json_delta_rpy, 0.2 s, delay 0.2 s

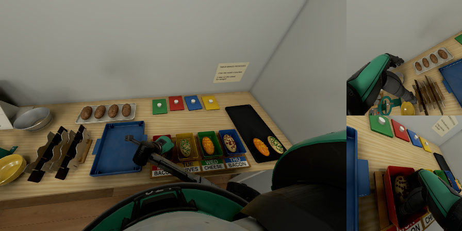R 327 -15 38, -1 -1 -100, 71 -70 0, 62, tips 15 -6 124, 15 99 125, 7 44 66, -10 41 59, -22 41 53. L 445 400 484, -1 0 -100, -100 0 1, 96, tips 15 12 123, 21 -106 124, 4 -106 125, -13 -107 122, -28 -104 102. Base. Head -12 50. Camera 79 -16 609, 62 -13 -77, -21 -98 0

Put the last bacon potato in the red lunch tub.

{"right": {"position": {"x": -0.2, "y": -0.1, "z": 10.9}, "grip": 0.67, "middle": {"middle_x": 0.0, "middle_y": -0.1, "middle_z": 1.3}, "little": {"little_x": 0.0, "little_y": 0.5, "little_z": 1.3}}}
